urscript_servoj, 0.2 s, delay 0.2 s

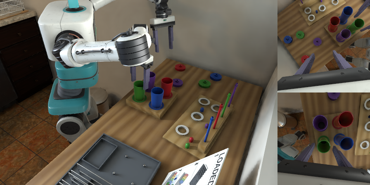R joints 116 43 -112 129 -77 76 49, 335 -156 982, 0 0 -100, 52 -85 0, 80. L joints 107 28 -98 89 -72 76 -12, 508 54 1049, 8 -25 -97, -95 -31 0, 80. Torso joints 385. Base. Camera 194 -978 1578, 13 77 -62, 99 -16 1
servoj([2.0278, 0.7586, -1.9467, 2.2526, -1.3461, 1.3298, 0.8526]) # right
rq_move(96) # right
servoj([1.8726, 0.4865, -1.7096, 1.5531, -1.2496, 1.3238, -0.2176]) # left
rq_move(96) # left
set_torso([0.385])
set_base([0.000, 0.000, 0.0000])

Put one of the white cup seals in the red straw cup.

servoj([2.0961, 0.8145, -1.8929, 2.0438, -1.2218, 1.4783, 0.5817]) # right
rq_move(104) # right
set_base([0.000, 0.000, -0.0002])
